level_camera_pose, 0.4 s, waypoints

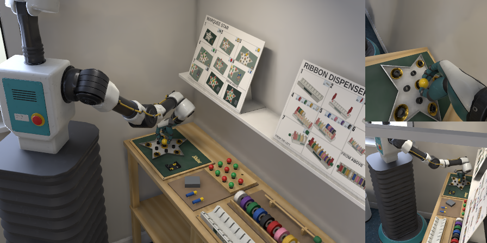R -70 1110 1777, 0 100 0, -87 0 48, 24, tips 15 28 124, 23 67 125, 6 66 124, -10 40 64, -21 39 58. Base. Camera 1160, 1 49 87, 100 -1 0
R482777694500600500413500548024t500500500i500500500m500500500r500500500l500500500 B500500500

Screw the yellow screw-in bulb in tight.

R482777694501600500433501574007t500510498i500493499m500495499r500500497l501500497
